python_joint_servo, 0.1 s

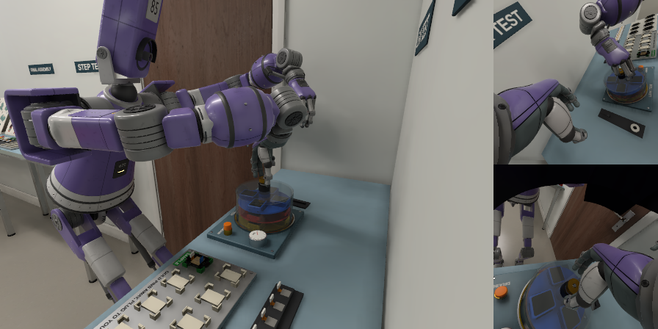R joints 123 3 -82 53 122 -93 -82, 517 84 935, 0 0 -100, -71 70 0, 55, tips 15 12 124, 24 82 125, 6 82 125, -10 41 66. L joints 150 69 -97 91 111 -73 -17, 539 316 1052, 0 0 -100, -77 64 0, 48, tips 15 -15 124, 24 -78 125, 6 -78 125, -10 -40 66. Torso joints 327. Base. Camera 803 -518 1193, -46 83 -31, 88 48 -2
right.servo_j([2.155, 0.046, -1.424, 0.924, 2.129, -1.622, -1.431])
right.gripper.move(0.055)
right.move_thumb(0.015, 0.012, 0.124)
right.move_index(0.024, 0.082, 0.125)
right.move_middle(0.006, 0.082, 0.125)
right.move_ring(-0.010, 0.041, 0.066)
left.servo_j([2.622, 1.209, -1.689, 1.590, 1.936, -1.272, -0.292])
left.gripper.move(0.048)
left.move_thumb(0.015, -0.015, 0.124)
left.move_index(0.024, -0.078, 0.125)
left.move_middle(0.006, -0.078, 0.125)
left.move_ring(-0.010, -0.040, 0.066)
torso.move(0.327)
base.move(0.000, 0.000, 0.000)

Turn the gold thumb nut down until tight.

right.servo_j([2.156, 0.046, -1.422, 0.905, 2.127, -1.634, -1.446])
right.gripper.move(0.046)
right.move_thumb(0.015, 0.016, 0.124)
right.move_index(0.024, 0.077, 0.125)
right.move_middle(0.006, 0.076, 0.125)
left.move_ring(-0.010, -0.040, 0.065)
